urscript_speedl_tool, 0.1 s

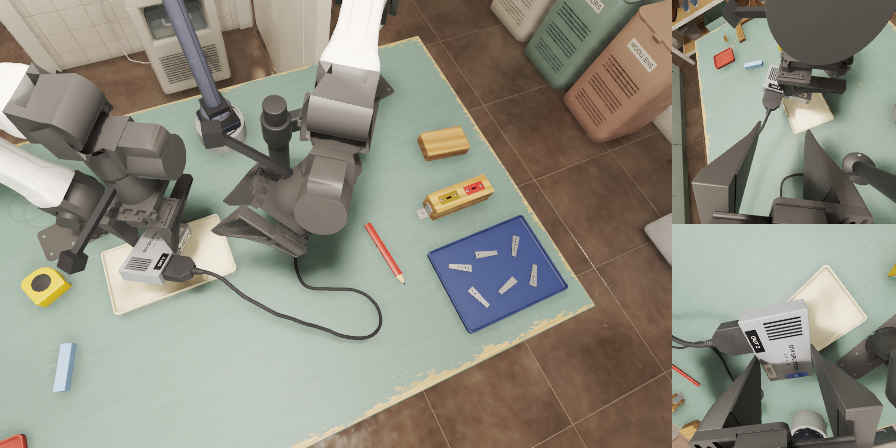R -241 613 216, 13 98 -13, -98 15 14, 65. L -115 520 232, -64 73 -22, 10 36 93, 57. Camera 742, 7 92 39, 100 -8 0

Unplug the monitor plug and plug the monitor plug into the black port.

speedl(in_tool([0.078, -0.087, 0.048, -0.06, -0.01, 1.00]), a=5) # right
rq_move(69) # right
speedl(in_tool([0.020, 0.041, -0.087, 0.00, 0.00, 0.00]), a=5) # left
rq_move(61) # left
